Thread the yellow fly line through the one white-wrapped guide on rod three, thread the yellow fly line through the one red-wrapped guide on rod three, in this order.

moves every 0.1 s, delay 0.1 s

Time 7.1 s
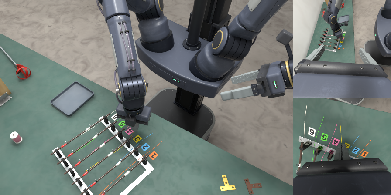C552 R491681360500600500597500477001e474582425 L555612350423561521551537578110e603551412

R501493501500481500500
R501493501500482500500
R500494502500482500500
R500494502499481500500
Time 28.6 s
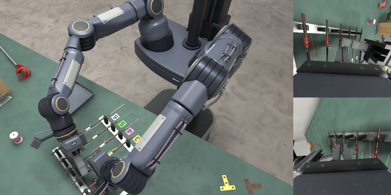C552 R452677316535571439452569554009e442629430 L456677321442572538451432554001e539604353

hold
hold
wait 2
R501498501
hold
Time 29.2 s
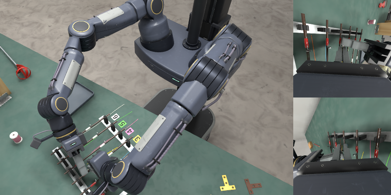C552 R452677316535571439452569554009e442629430 L456677321441572538451432554001e539604353

hold
hold
R501499501500500501497
hold
hold
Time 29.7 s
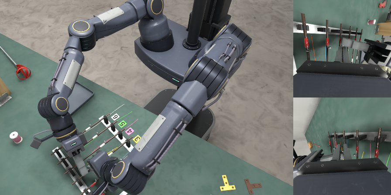C552 R452677316534572439451569554002e442628430 L456677321441572538451432554001e539604353

R500499502500500500497
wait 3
L501499501500500500515
hold
hold
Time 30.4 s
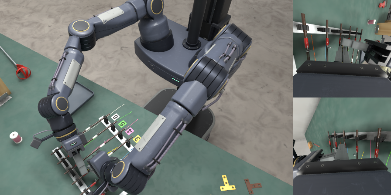C552 R452677316534572439451569554000e442628430 L456677321441572538451432554001e539604353

hold
hold
hold
L504495499
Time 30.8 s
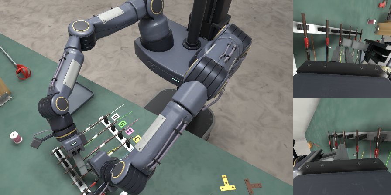C552 R452677316534572439451569554000e442628430 L456677321441572538451432554016e539604353

L510488496
R499498499499500501500 L517481493498500502540
R497495497497500503500 L525475494495500506540
R493494493494500505500 L530473496492500509540e538468500
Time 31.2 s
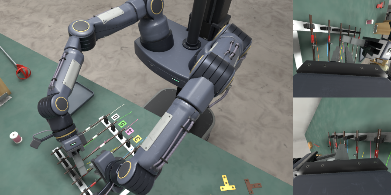C552 R451676315533571438450569552000e442628429 L463670318439571535454432556016e546597353

R488495490492502508500 L531473499490500512540
R485498487490504510500 L530476500489500513540
R485498486490504510500 L527478502489500512528
R484500487490504509500 L522483502491500509500
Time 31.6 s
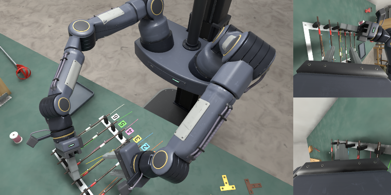C552 R445675310521566428443568546000e442629430 L475660318427563524466434567060e565583354

R486499488491504509500 L517487502494500506500
R489499491493503507500 L510492502496500504500
R493498494495502505500
R495498497496502503500 L501499501
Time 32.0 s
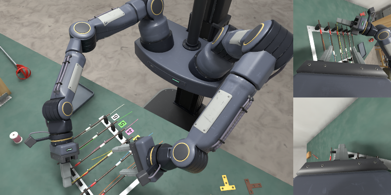C552 R440675305511560421438567541000e442630429 L480656318422560520470437571060e572580356

hold
hold
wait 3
R501499501500500500516
hold
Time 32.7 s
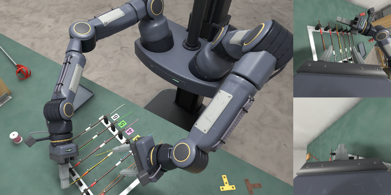C552 R440675304510558419437567540000e442630429 L480656318422560520470437571060e571580356

hold
hold
hold
R500499502
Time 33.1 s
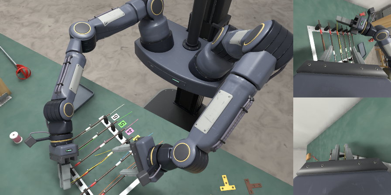C552 R440675304510558419437567541016e442630429 L480656318422560520470437571060e571580356

R499496506
R498491513
R498484522500500500540
R500479531500500500540
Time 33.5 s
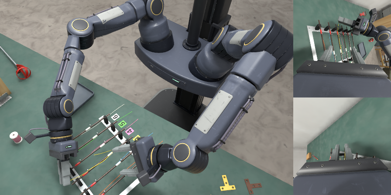C552 R439672309510558419437567541016e438626434 L480656318422560520470437571060e571580356

R502476537500500500540e480472532
R503477538500500500540e483473534
R504480535500499500533
R505481531
